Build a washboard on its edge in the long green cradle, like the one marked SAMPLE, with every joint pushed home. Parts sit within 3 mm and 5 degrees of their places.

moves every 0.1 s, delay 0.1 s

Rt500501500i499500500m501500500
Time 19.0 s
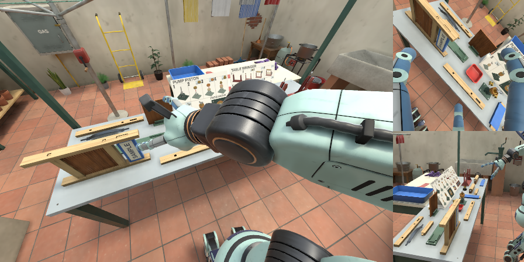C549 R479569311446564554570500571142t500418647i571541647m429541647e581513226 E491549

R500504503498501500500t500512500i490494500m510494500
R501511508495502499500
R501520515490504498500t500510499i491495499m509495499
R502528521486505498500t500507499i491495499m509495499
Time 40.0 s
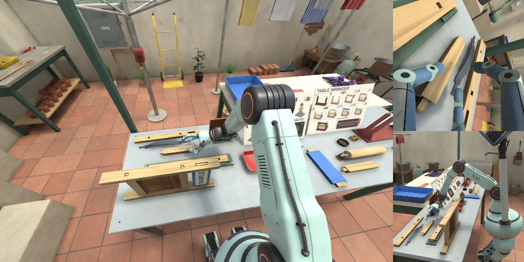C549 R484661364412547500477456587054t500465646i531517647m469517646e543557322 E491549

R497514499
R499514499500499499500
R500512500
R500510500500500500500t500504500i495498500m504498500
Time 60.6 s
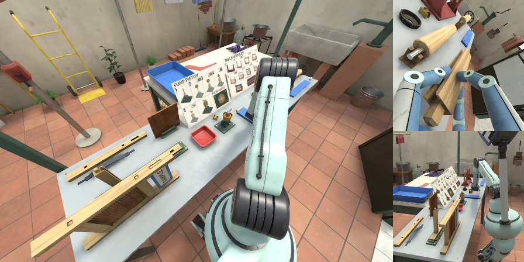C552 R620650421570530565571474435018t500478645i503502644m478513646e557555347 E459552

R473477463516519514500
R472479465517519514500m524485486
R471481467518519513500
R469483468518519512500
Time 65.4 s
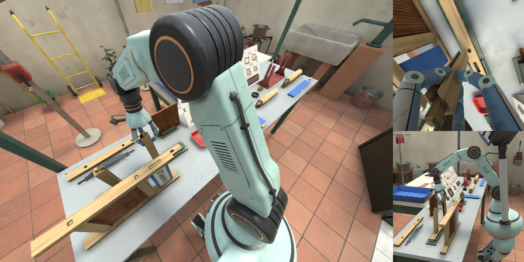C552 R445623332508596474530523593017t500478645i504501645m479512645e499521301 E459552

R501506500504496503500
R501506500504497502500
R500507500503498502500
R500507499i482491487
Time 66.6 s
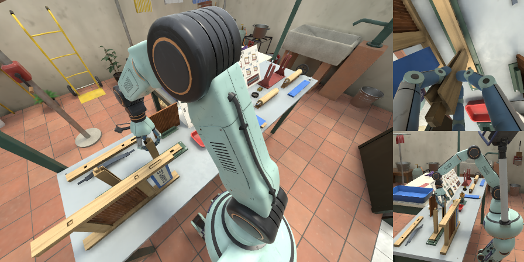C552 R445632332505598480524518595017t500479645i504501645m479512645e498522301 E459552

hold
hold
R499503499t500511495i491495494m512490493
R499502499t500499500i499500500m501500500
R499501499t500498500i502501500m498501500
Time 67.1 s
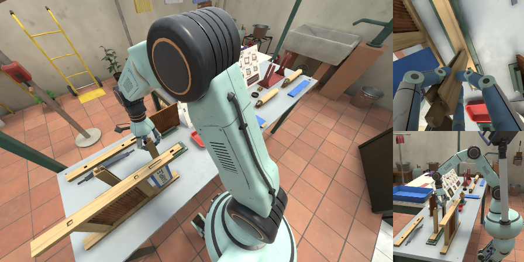C552 R444632332505598480524518595018t500478645i504502645m478513645e498522301 E459552

R499500499t500496500i504502500m497502500
R499500499t500490500i515509500m491505500
R499498499t500482501i527516501m486508501
R499494500t500481500i523514501m491505501
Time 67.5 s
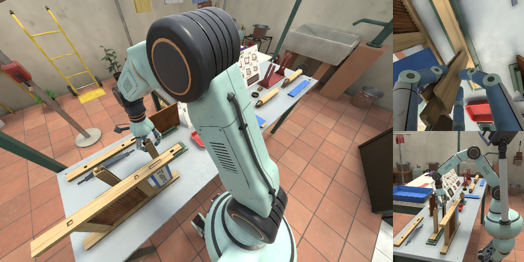C552 R444632332505598480524518595041t500467646i517509645m470518646e498522301 E459552

R500489502t500491501i515509501m498501501
R500487503t500503501
R499485503
R499480504t500505500m501499500
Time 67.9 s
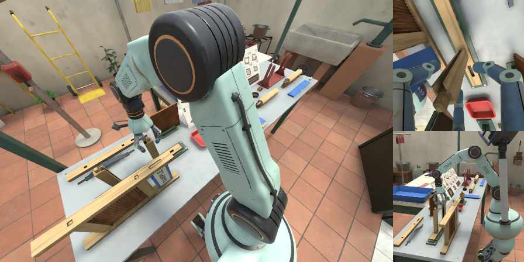C552 R444627333505598480524518595058t500461647i531518646m468519646e499521300 E459552

R499476505
R499480504
R499485503
R500492502
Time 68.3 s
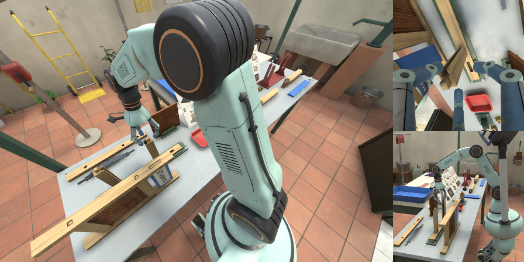C552 R443618334505598480524518595057t500463647i531518646m468518646e501519298 E459552

hold
R500500500
hold
R501499500500501500500t500494500i506504500m495503500
R505492502498503502500t500482500i516510500m484509500
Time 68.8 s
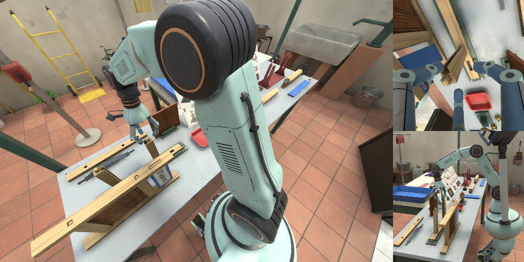C552 R443617335505598480525518595059t500462647i532518646m468519646e502519298 E459552

R511483505496507504500t500477500i521512500m479512500
R522478511495511506500i516509500m484509500
R533477518493515508500
R543482525493518509500i503502500
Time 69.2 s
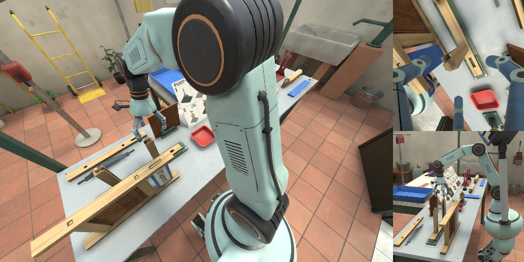C552 R450610338495596474535526590102t500441647i551529647m449530647e507516297 E459552

R551490530493519509500t500499500
R555497532494519508500
R555501533495519507500
R555505532496518507500
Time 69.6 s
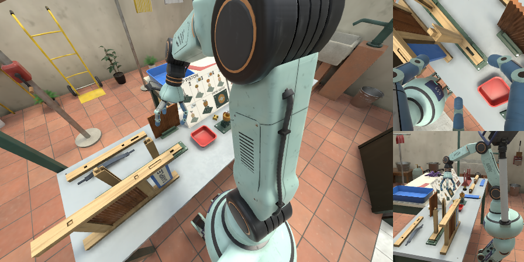C552 R474606353471591469556542571105t500439647i553530647m448530647e520513298 E459552

R555507531497518507500
R556508530498519506500
R556509529498519506500
R556510528499519507500
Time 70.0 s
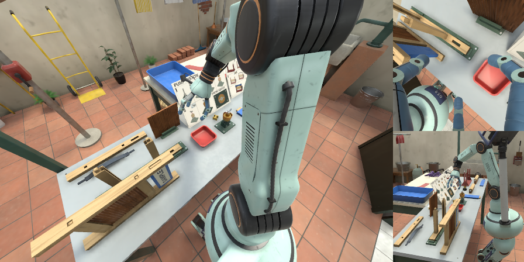C552 R498609366454585476569552551105t500439647i553530647m448530647e528514305 E459552

R556510527500519507500
R557510525500519507500
R557511524500519507500
R557512524500519507500
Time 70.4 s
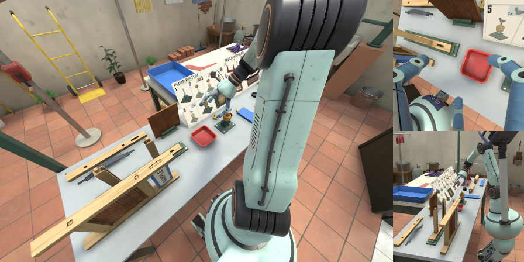C552 R522613378439579491574561530105t500439647i553530647m448530647e539518313 E459552

R557513523500520507500
R556515522501520507500
R556517521501520508500
R556521520501520508500
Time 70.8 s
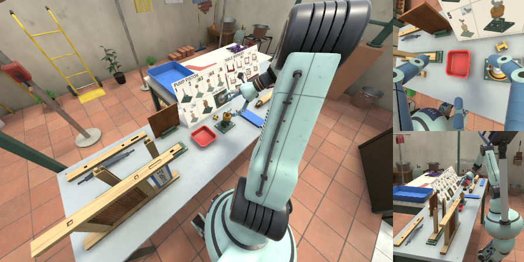C552 R546619388430571511572569508105t500439647i553530647m448530647e554524320 E459552

R555524518501520508500
R553528516500520508500
R551531515500520508500
R551534514500521509500
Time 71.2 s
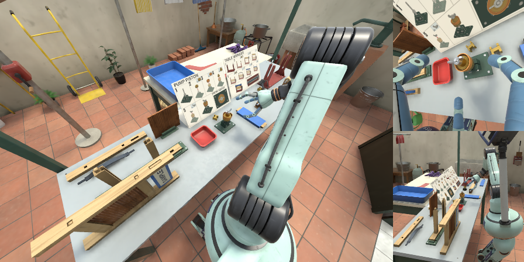C552 R570630396428562533562578488105t500439647i553530647m448530647e571535326 E459552

R549534513500520509500
R549535512500520508500
R548535512500521508500
R544533511500520508500
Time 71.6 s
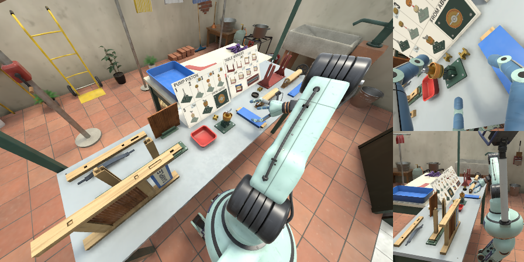C552 R592644402434552553544585472106t500439647i553530647m448530647e587550329 E459552

R538529509501517507500
R527521507501512504500
R517515504500509503500
R507507503
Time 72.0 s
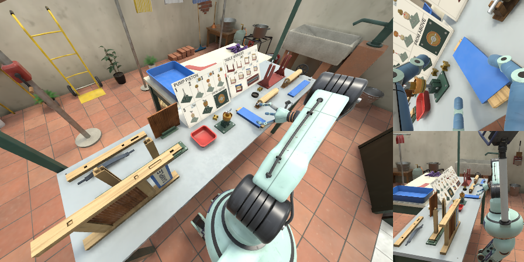C552 R605654405441547566531588465106t500439647i553530647m448530647e595560330 E459552

hold
R499501500
hold
hold
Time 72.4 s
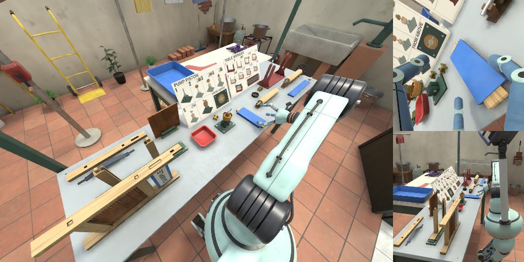C552 R606655405442547566531588464106t500439647i553530647m448530647e595560330 E459552

hold
R495506504
R491512507
R492515506
R495514504501500500500
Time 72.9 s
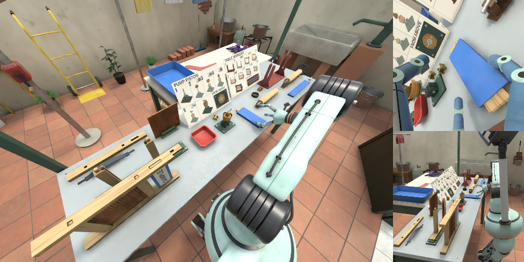C552 R603658407442547566531588464106t500439647i553530647m448530647e594563332 E459552

R497514502
R499513501
R500512500
R500511500t500506500i496498500m504498500
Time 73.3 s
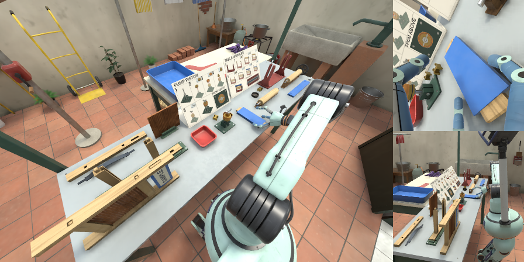C552 R602664408442546567531589465106t500439647i553530647m448530647e595567333 E459552

R500507500
Ri496497500m504498500
R500501500i496497500m504497500
R500501500i496497500m504497500
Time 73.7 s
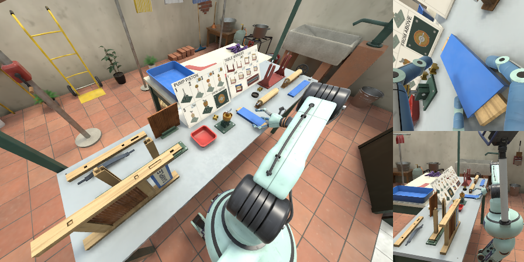C552 R602666408442546567531589465096t500445647i549528647m451528647e596569334 E459552

Rt500501500i495498500m504497500
Rt500502500i495498500m501500500
Rt500503500i500501500m500501500
Rt500503500i500501500
Rt500504500
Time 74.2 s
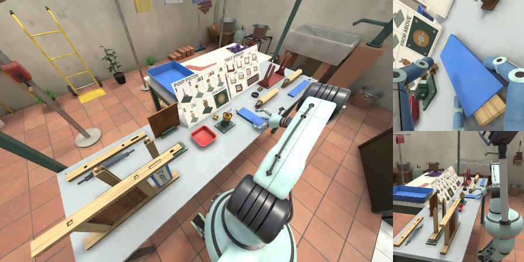C552 R602666408442546567531589465091t500449647i547527647m452527647e596569334 E459552

Rt500504500
Rt500505500
Rt500505500
Rt500505500
Rt500505500
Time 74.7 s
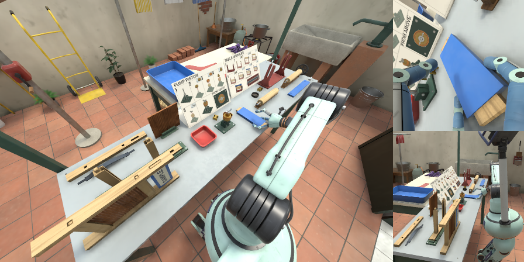C552 R602666408442546567531589465087t500455647i547527647m452527647e596569334 E459552

Rt500505500
Rt500505500
Rt500505500
Rt500505500
